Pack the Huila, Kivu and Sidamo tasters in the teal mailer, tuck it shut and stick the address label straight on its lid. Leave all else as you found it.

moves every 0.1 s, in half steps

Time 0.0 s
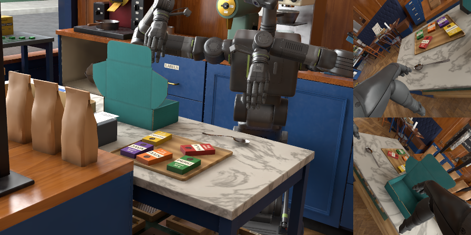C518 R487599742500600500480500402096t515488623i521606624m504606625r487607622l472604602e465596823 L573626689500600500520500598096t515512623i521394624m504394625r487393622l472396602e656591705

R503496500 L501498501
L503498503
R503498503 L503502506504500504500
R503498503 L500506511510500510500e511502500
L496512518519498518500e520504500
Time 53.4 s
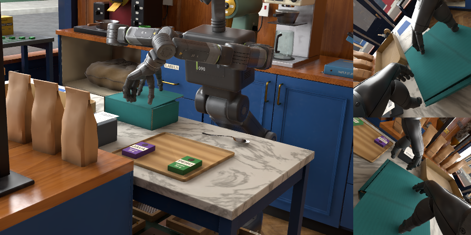C518 R479630729499600499428499430096t516488623i521606624m504607625r488607621l473601604e440589802 L474629689501599487581492442060t515491624i521416626m504416625r487415621l472413609e559590714

hold
hold
L503504503
R501498501 L503512503499502501500
R503500503497500503500 L504516501
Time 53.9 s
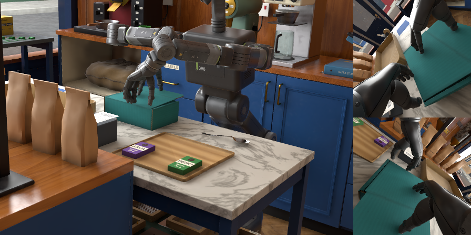C518 R479630729499600499428498430096t515487623i521606624m504607625r488607621l473601604e440589802 L474630689501599486581492441060t515491624i521416626m504416625r487415621l472413609e559591714

R504502504493500504500t499500500 L503514503500502500500
R507508507489502509500 L504512501
R509512508483502511500
R510516510479502516500
R510518510473502519500 L503510500
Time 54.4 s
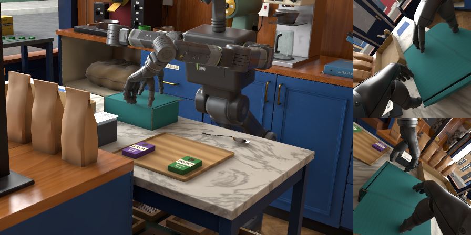C518 R480632730490599486428483433096t514489623i521606624m504607625r488607621l473601604e440590802 L475631689499599487580493441060t515491624i520416625m504416625r487415621l472413609e559592714

R510524510470500521500
R510526510469500523500t501498499
R507526510470500521500t502497499e510512487 Li501499500
R507522510475500520500t502497499
R510514513480500514500
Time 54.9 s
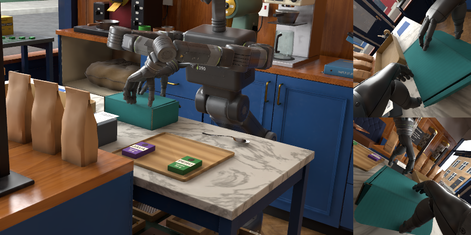C518 R482637732474590465433457439096t515488623i521606624m504607625r488607621l473601604e441592799 L475631689499599487581493441060t515491624i521416625m504416625r487415621l472413609e559592714

R513510518489500509500
R516504524497500503500
R516500524503500500500e510486493
R511496514t501501500e507480496 Li502499501
R506496506t500501501
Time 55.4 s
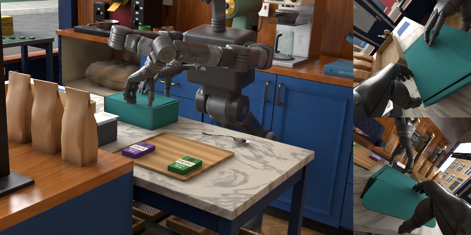C518 R485638736473589463434455440096t516486622i521606624m504607625r488607621l473601604e443591798 L474631689499599487580493441060t515491624i521416625m504416625r487415621l472413609e559592714

Rt500501501
R500498503t499501501
Li501499500
R500492500497500503500e500488500
R497480497490500507500e511468497
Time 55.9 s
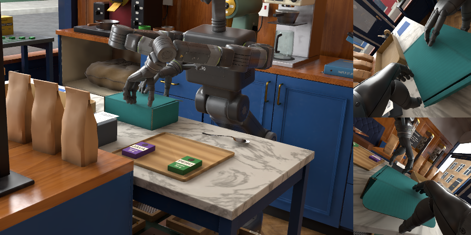C518 R485637736472588462434453441096t515488623i521606624m504607625r488607621l473601604e443590797 L474631689499599487581493441060t515491624i521416625m504416625r487415621l472413609e559592714

R493472490487500510500e513458498
R484468479486500509500e503468506
R477466469492502506500e496478510
R471464463494502503500t502506502e493484513
R470460462t502510504e493478516 L503510503
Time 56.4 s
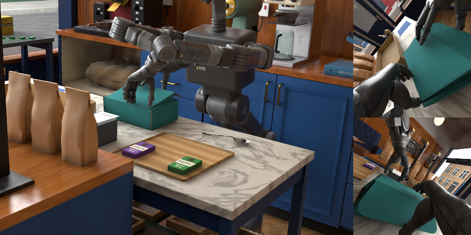C518 R481629730467584456437446444096t513481620i521606624m504607625r488607621l473601604e444583799 L474630689499599487581493442060t515491624i519416625m504416625r487415621l472413609e559592714

R470460462500502497500t503512504
R469466463503506494500t503513505
R466484466507510487500t503515505
R466500472508518483500t503513504 L504518504i504499501
R466508483507528476500t503511503
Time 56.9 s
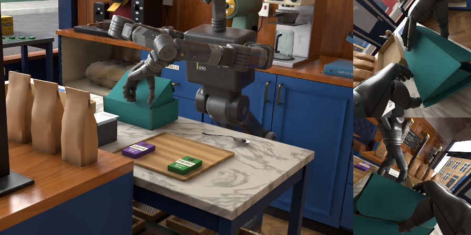C518 R474625723472588463428455447096t516489623i521606624m504607625r488607621l473602603e443581801 L474629689498599488581494442060t515491624i519416625m504416625r487415621l472413609e559591714

R473510496505536474500l500502499 Li505499501
R476510507503540475500l499502499e508506489
R479510513505542474500l497501499e514490489 Li505499501
R483510514510538473500t503510503r499498501l497501500e514468497 Li504500501
R490512516514530474500r498496502e516464498
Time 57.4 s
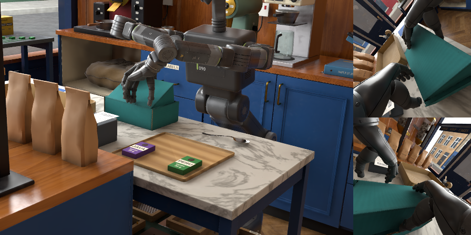C518 R470628725479594474410471467096t515491624i521606624m505607625r489610620l473604603e445580798 L474630689498599488581494442060t515491624i522415626m504416625r487415621l472413609e559592714

R494508511515518479500m499499500r497496502e511466503
R497506509514510486500t503505501r497495502l501500500e508476500
Li502500500
Rt504504501m498497501r496494502
Rm498496501
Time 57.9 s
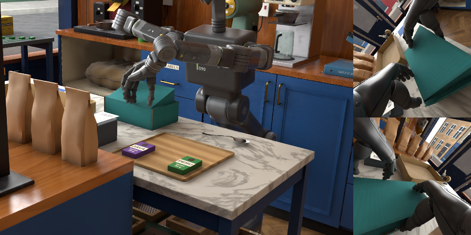C518 R470629726486598483406482472096t514491624i521606624m505608625r489609621l472605602e448575799 L474630689499599487581494442060t515491624i522415626m504416625r487415621l472413609e559592714

Rt504503501m497496501r496493502
Rt505503500m497496501
Rt505502500r496493501 Li501500500
Rt505502500m498496501 L504512504
R500502503
Rm499496501
hold
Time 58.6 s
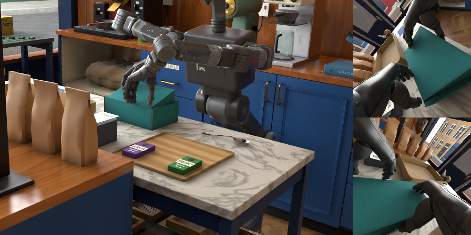C518 R470629727486598483406482472096t515489623i521606624m504607625r487607621l472605602e447575799 L474630689499599487581493441060t515491624i521416625m504416625r487415621l472413609e559592714

Rr498495502
Rm499495501 Li501500500
hold
Rr499495502
hold
Rm499495500
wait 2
Rr499496501
Rt503503501
R501502501501500496500m499497501
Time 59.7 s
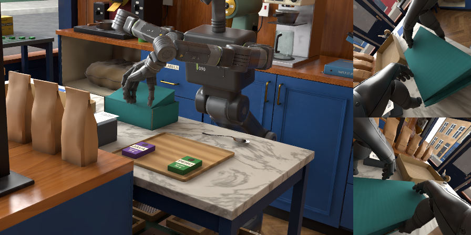C518 R470629727486598484406482473096t516489622i521606624m504606625r487606622l472605602e448575799 L474630689499599487581493441060t515491624i521416625m504416625r487415621l472413609e559592714

R503504503503496494500
R503504506506492494500 Li501500501
R506506508508486494500r500497500
R506506508511480494500t501502500m501497501 L504502501
R506506508513478493500t498499500r500499500 L504484501
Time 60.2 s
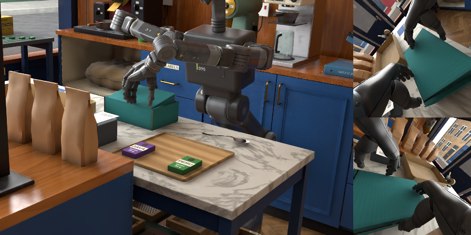C518 R471630728491599489409487461096t518492623i521606624m503606625r487603622l472605602e446575801 L475630689500599487581493441060t515491624i521415626m504416625r487415621l472413609e559592714

R501506510513476493500t497497500r501502500 L516462498e499472504
R501508510513476493500m502497500r501503500 L540444491
R501508510510476493500t499498500r501503499 L571444480500500497500i499500499
R503512508510476493500m502498500 L593464471503500497500
R501512507510478493500 L604478465
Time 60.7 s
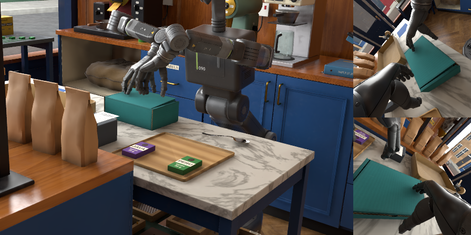C518 R471632730497600496417495444096t515487623i521606624m504606625r488607621l472605602e441576805 L488620685502599487580491441060t515491624i521416625m504416625r487415621l472413609e568586712

R500512506510482493500 L606486467504500499500
R500508503506488494500m501498501 L594488469e571496485
L575490478
L549492487
R501506501m502498502 L525496494
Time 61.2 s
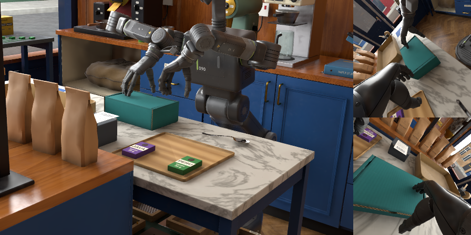C518 R471632731499600499421498438096t515488623i521606624m503606625r488607621l472605602e439578807 L507618678502599489580492441060t515491624i521416625m504416625r487415621l472413609e584586708

R501506501503498497500 L507498499500502497500
hold
hold
R500488492t500506502i500498501m502497501r500497500l500499501 L508498494
R497468477500498500500t500512502i500493502m501493500r500492500l500495503e510486493 L520498489
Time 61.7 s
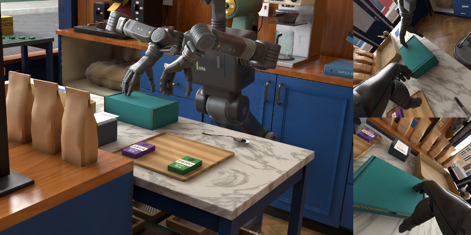C518 R470631730499600500422499438096t515491624i521605625m505604626r488605621l472604603e440577807 L508618677503599489580491440060t515491624i521416625m504416625r487415621l472413609e584586708

R491452449489494509500t500515501i500488501m500489499r500487500l500492504e521478484 L528498483
R488448427478490520500t499511500i500490500m499490499r500487500l500492504e527478479 L530496484
R485462412469486529500t499508499i500493499m500489500r500487500l500492504 L530498484
R484478405465484533500t500510499i500492499m500488500r500487500l500493503 L527500484
R482486401461482534500t500512500i500489500m500488500r500488500l500490502 L525498483
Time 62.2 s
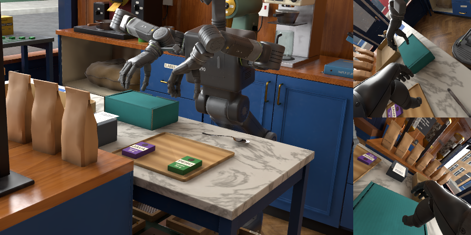C518 R467623712483597482429475434066t515508624i521590625m504588625r488586621l472592608e445574801 L514618673503599489580491440060t515491624i521416625m504416625r487415621l472413609e588586707

R482490401459482536500t500513500i500489500m500488500r500488500l500488501e525518466 L524498487
R481492403459482536500t500511500i500488500m500488500r500494500l500489500 L515498493
R481498403461482534500t500503500i500489500m500495500r500495500l500490500 L506496500
R477514407466484529500t500502500i500495500m500495500r500496500l500496500
R471528413473488524500t500498500m500499500l500496500e528552460
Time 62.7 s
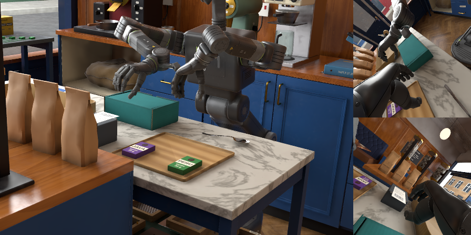C518 R460622684462577449453436439037t515520624i521573625m504573625r488573621l473575609e451582793 L517618671503599489580491440060t515491624i521416625m504416625r487415621l472413609e589586707

R467544425482492516500t500505499i500498499m500497499
R468552438487496510500t500501500i500498500m500499500l500499500
R471554455t500503500i500498500m500499500
R477544469t501508499i500495500m500497500
R486526486t500500501i501500500m499500500
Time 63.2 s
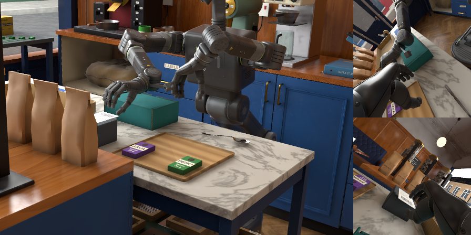C518 R453633671459571443459430442028t516526624i521569625m504570625r488572621l473574609e457594785 L517618671503599489580491440060t515491624i521416625m504416625r487415621l472413609e589586707

Rt500498500m500501500
hold
Ri500501500
hold
R494500497t500504500i500496500m500495500r500496500l500496500
R484502485t500507499m500498499l500495500
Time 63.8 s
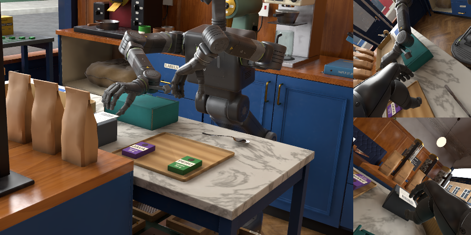C518 R453634670458571443459429443032t515523624i521570625m504571625r488571621l473573609e457596785 L517618671503599489580491440060t515491624i521416625m504416625r487415621l472413609e589586707

R477502475500498500500t500501500i500499500m500499500r500499500l500499500e520512486
R476500473t500502500i500498500m500499500r500499500l500498500e522514483
R481496482t501511497i499493498m500496499l500499500e518508487
R491496492t500498500i499500500m500501500
Rt500505499i500497499m500498500
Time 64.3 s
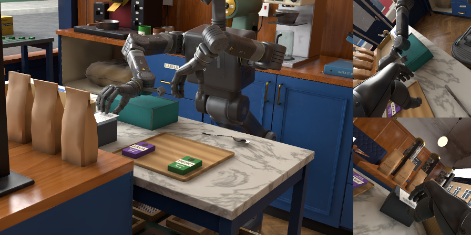C518 R448635665459571443459430442018t516532623i521564624m504567624r488568621l473570609e461598782 L517618671503599489580491440060t515491624i521416625m504416625r487415621l472413609e589586707

Rt499495502i500503501m500500501
Rt500501500i500499500
Rt500497501i500501501m500499500r500498500l500498500
Rt500502501i500497501m500495500r500496500l500495500
Ri500496500r500496500l500495500
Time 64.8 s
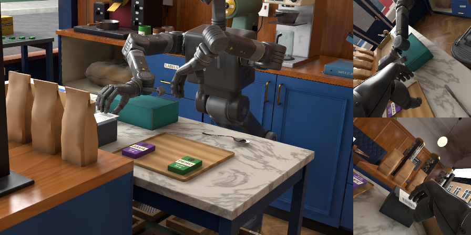C518 R448635665459571443459429442021t515529624i521565626m504565625r488566621l472567610e461598782 L517618671503599489580491440060t515491624i521416625m504416625r487415621l472413609e589586707

Rt500504500i500494500m500495500r500496500l500494500
Rt500505500i500494500m500495500r500496500l500494500
Rt500505500i500495500m500495500r500496500l500494500
Rt500504500i500494500m500495500r500496500l500494500
Rt500505500i500494500m500495500r499496500l500494500
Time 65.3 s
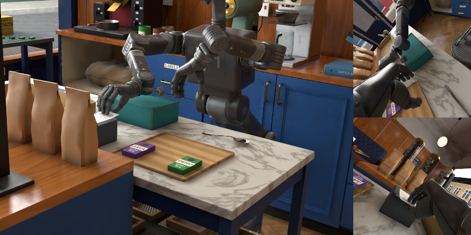C518 R448635665459571443459429442006t515535625i521557626m504557625r488559621l472558610e461598782 L517618671503599489580491440060t515491624i521416625m504416625r487415621l472413609e589586707

Rt500503500i500499500m500495500r500496500l500495500
Rt500503499i500497499m500499500r500493500l500496500
R500500503t501507497i500495497m500499498r500493500
Rt501511496i500492497m500497497
R500498503r500498499
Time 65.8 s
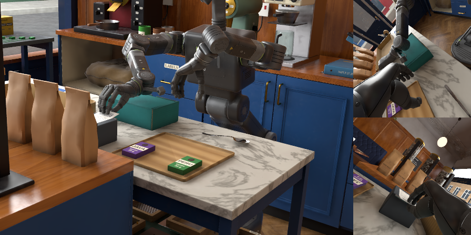C518 R448634665459571442459429442002t515538624i521555626m504556625r487553622l472552610e461598782 L517618671503599489580491440060t515491624i521416625m504416625r487415621l472413609e589586707

R499484499r501497499
R494466494t501507498i499492497m500497499r501496498
R491450489e506500497
R490444487l500499500e506506497
R490444490r500501500e507508496
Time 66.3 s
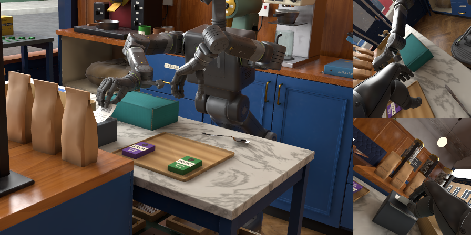C518 R447628663459571443459429442000t515541623i521553625m504554624r488549620l472552610e461597782 L517618671503599489580491440060t515491624i521416625m504416625r487415621l472413609e589586707

R491440492e508498497
R494430497m500498499e506496497
R501424507e496492504
R513424530499502499500
R525430555
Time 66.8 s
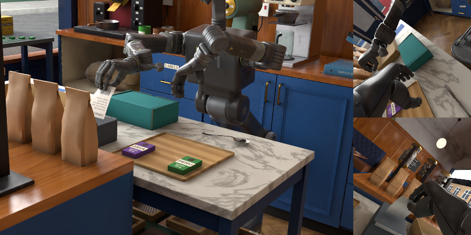C518 R447611662459571443459430442000t515541623i521552625m504554624r488550621l472551610e460594783 L517618671503599489580491440060t515491624i521416625m504416625r487415621l472413609e589586707

R537454582499502499500
R546478601497504497500
R553496611497504497500e444488549
R553500611497504497500e454486544
R553504611500504497500e464490537
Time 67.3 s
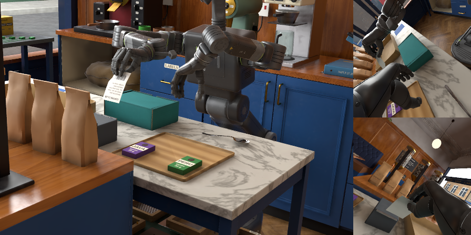C518 R458605685459570442456429445000t515541623i521552625m504554624r488550621l472551610e446589795 L517618671503599489580491440060t515491624i521416625m504416625r487415621l472413609e589586707

R552508610m500497498r500501500e469492534
R550510611e472498531
R548512606500502500500e479498524
R539512586e489498514
R529508562
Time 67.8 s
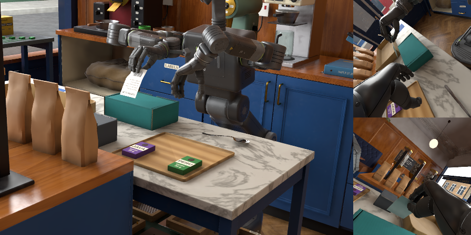C518 R470607709458570442455429446000t515541623i521552625m504553624r488551621l472551610e440588802 L517618671503599489580491440060t515491624i521416625m504416625r487415621l472413609e589587707

R516504535
hold
hold
hold
hold
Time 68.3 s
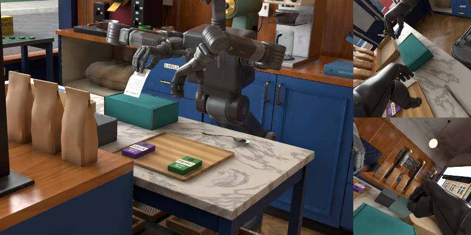C518 R472608714458570443455429446000t515541623i521552625m504553624r488551621l472551610e440588802 L517618671503599489580491440060t515491624i521416625m504416625r487415621l472413609e589586707

R501508504501496501500 L483498514
R501518504503494503500 L463500523
R500526506 L437502539500500500500
R500524506501496501500 L421504546
R507522513500498500500 L410504552e445498510
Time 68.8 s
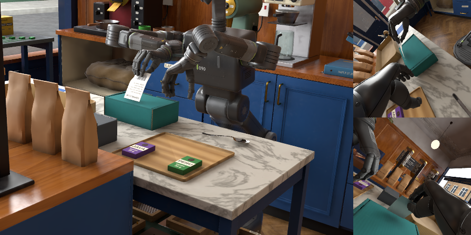C518 R472612714459571443457429443000t515541623i521552625m504553624r488551621l472551610e439590803 L507619677503599489580491440060t515491624i521416625m504416625r487415621l472413609e583587708

R514522523 L406506553e432494512
R519524527 L403504556e429494518
R519526527 L404504557e424498520
R516528524497500503500 L404504557e424498526
R514530523493500504500t500505498m501496498r500501500 L407506555
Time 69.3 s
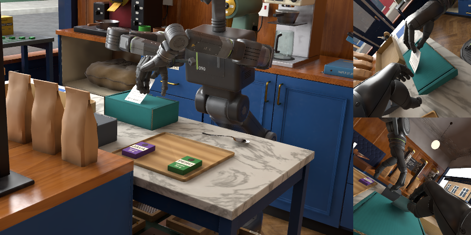C518 R476618719459570442458429444000t515541623i521553625m504553624r488551621l472551610e439594802 L484621690503599489580491440060t515491624i521416625m504416625r487415621l472413609e566586712

R514534520490500507500 L417512550
R511534517489500509500e508520489 L428518547
R510530513489500509500 L452526540
R507524510492500506500 L473528530
R506514506496500504500 L492518517
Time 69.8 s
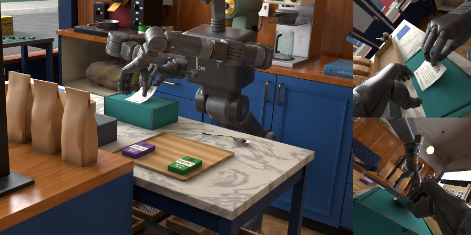C518 R478626722455563436462422450000t515541623i521552625m505553623r488552621l472551610e440599800 L469625699503599489580491440060t515491624i521416625m504416625r487415621l472413609e554588717

hold
hold
hold
hold
hold
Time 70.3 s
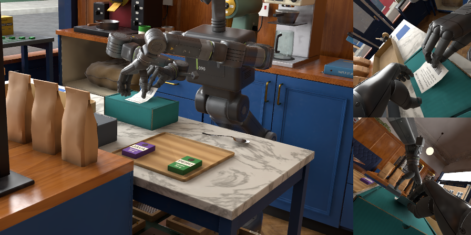C518 R478627722454562436463421450000t515541623i521552625m505553623r488552621l472551610e441599799 L468627701503599489580491440060t515491624i521416625m504416625r487415621l472413609e555588717

L503498500
hold
hold
L503496503
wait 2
L504510504
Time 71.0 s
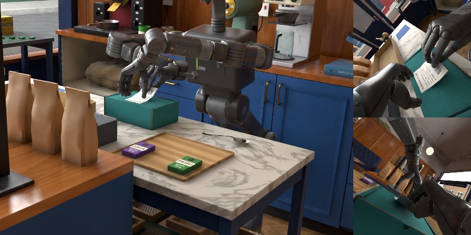C518 R478627722454562436463421450000t515541623i521552625m505553623r488552621l472551610e441599799 L468627701503599489580491440060t515491624i521416625m504416625r487415621l472413609e555588717

L506522506
L504526504
L503518503
L500508503
hold
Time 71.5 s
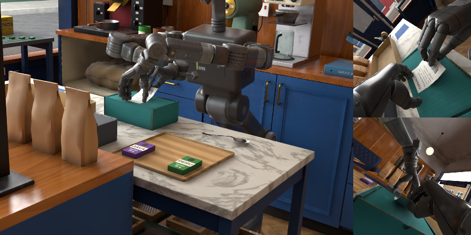C518 R478627722454562436463421450000t515541623i521552625m505553623r488552621l472551610e441599799 L469631701503599489580491440060t515491624i521416625m504416625r487415621l472413609e556591716

Li500500501
hold
Li500499501
R501498501503500497500t500503499i500498499m500499499
R501498501508500494500t501500500i500499500m500499500 L501506501
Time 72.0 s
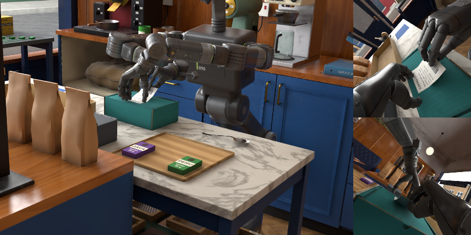C518 R478627722454562436463422450000t515541623i521552625m505553623r488552621l472551610e440599799 L469631701502599490580492440060t515491624i521417626m504416625r487415621l472413609e556591716

R501498501518500487500t500499500i500501500m500501500r500501500l500501500 Li500498500
R501498501525500480500t500498500i500502500m500502500r500502500l500502500
R501500501531500477500t500498500i500503500m500503500r500503500l500503500e493488510
R500500503534500474500t500497500i500503500m500503500r500504500l500504500
R501500501535500476500t500496500i500503500m500503500 Li500497500
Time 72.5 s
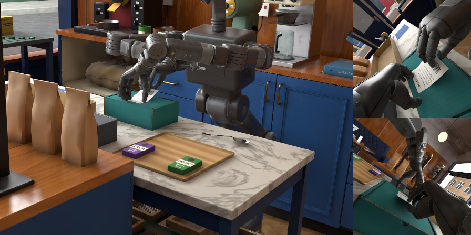C518 R479628723464578449453438437001t515538623i521555625m504555623r488555621l472553610e439598801 L469631701502599490580492440059t515491624i521417626m504416625r487415621l472413609e556591716

R501500501537500474500l500502500
R501500501537500474500t500496500e497490503
R501500501535500473500
R501500504534500474500
R506500508531500477500 Li500497499
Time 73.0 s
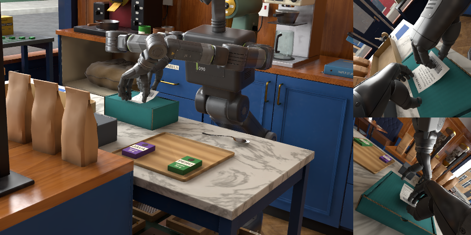C518 R479630723486596478442474423008t515535623i521558625m504559624r488557621l472556610e438596802 L469631701502599490580492440060t515491624i522416626m504416625r487415621l472413609e556591715

R509500511527500481500
R507500510521500487500t500501500i500501500r500502500l500501500 Li499497500
R504500507514500491500t500502500e501494499
Ri500502500r500503500l500503500
R500498503501500499500t500500501i500502500m500502501r500502501l500506500
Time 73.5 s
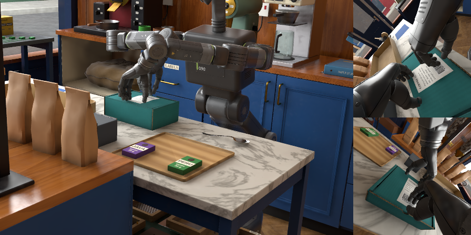C518 R481630726497600493440492420008t515535623i521559625m504558623r488559621l472557610e439595801 L469631701502599490580492440060t515491624i521416625m504416625r487415621l472413609e556591715

Rt500498501r500502501l500506500
Rm500503502
R499498501t500496500i500503500m500504501r500504500l500505500 L501506501
R490494507503498494500t500491500i500509500m500509500r500509500l500508500 L504506504e503492500
R476488513506498489500t500487500i500513500m500513500r500509500l501510500 L506506508499498499500e508494497
